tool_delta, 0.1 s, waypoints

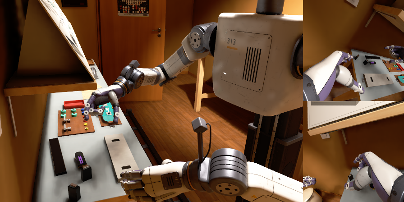R -150 335 718, 6 60 -80, -95 -21 -22, 51, tips 15 2 124, 15 91 125, 6 43 75, -10 40 66, -22 39 60. L -4 390 535, -31 47 82, 91 -11 41, 96, tips 15 12 123, 21 -106 124, 4 -106 125, -13 -107 122, -28 -104 102. Base. Camera 1347, 1 36 93, 100 -2 0

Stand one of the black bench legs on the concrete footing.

R481507520505482494479t500514500i500486500m500500500r500500499l500500500 L500500500 B500500500
